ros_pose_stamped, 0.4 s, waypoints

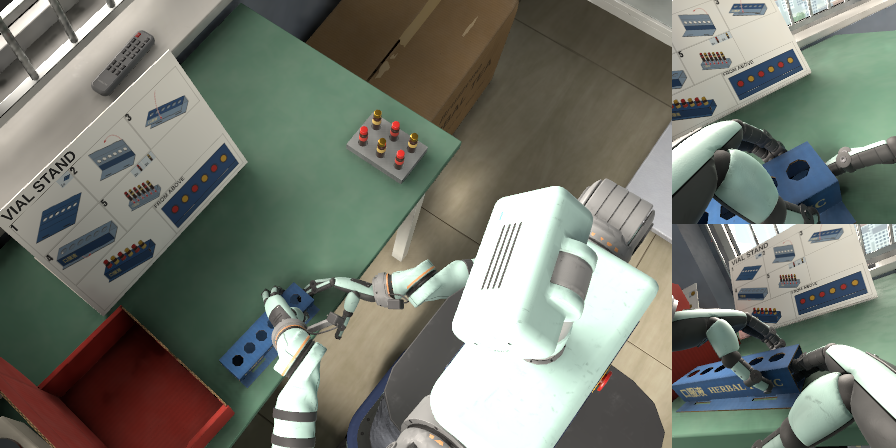R 361 66 17, 11 92 -38, 99 -11 2, 81, tips 13 -11 103, 18 89 104, 3 90 105. L 414 86 28, 4 -42 -90, -100 2 -5, 48, tips 13 -9 105, 18 -69 105, 4 -70 105. Base. Camera 121 333 1367, 23 -30 -93, -77 -63 1
right_pose: {position: {x: 0.3607, y: 0.0658, z: 0.0167}, orientation: {x: -0.613, y: -0.559, z: -0.422, w: 0.366}}
right_gripper: {position: 0.0806}
right_thumb: {thumb_x: 0.0127, thumb_y: -0.0107, thumb_z: 0.1032}
right_index: {index_x: 0.0176, index_y: 0.0890, index_z: 0.1041}
right_middle: {middle_x: 0.0034, middle_y: 0.0902, middle_z: 0.1051}
left_pose: {position: {x: 0.4144, y: 0.0860, z: 0.0280}, orientation: {x: 0.679, y: -0.701, z: 0.170, w: 0.137}}
left_gripper: {position: 0.0484}
left_thumb: {thumb_x: 0.0131, thumb_y: -0.0085, thumb_z: 0.1047}
left_index: {index_x: 0.0181, index_y: -0.0694, index_z: 0.1055}
left_middle: {middle_x: 0.0040, middle_y: -0.0697, middle_z: 0.1053}
base: {forward: 0.0000, left: 0.0000, turn_left: 0.000}

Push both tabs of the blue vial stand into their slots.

right_pose: {position: {x: 0.3593, y: 0.0686, z: 0.0093}, orientation: {x: -0.618, y: -0.556, z: -0.408, w: 0.378}}
right_gripper: {position: 0.0728}
right_thumb: {thumb_x: 0.0126, thumb_y: -0.0103, thumb_z: 0.1033}
right_index: {index_x: 0.0175, index_y: 0.0889, index_z: 0.1041}
right_middle: {middle_x: -0.0046, middle_y: 0.0798, middle_z: 0.1065}
left_pose: {position: {x: 0.4146, y: 0.0861, z: 0.0239}, orientation: {x: 0.676, y: -0.702, z: 0.181, w: 0.130}}
left_gripper: {position: 0.0339}
left_thumb: {thumb_x: 0.0139, thumb_y: -0.0133, thumb_z: 0.1047}
left_index: {index_x: 0.0171, index_y: -0.0664, index_z: 0.1055}
left_middle: {middle_x: 0.0041, middle_y: -0.0669, middle_z: 0.1051}
base: {forward: 0.0000, left: 0.0001, turn_left: 0.000}
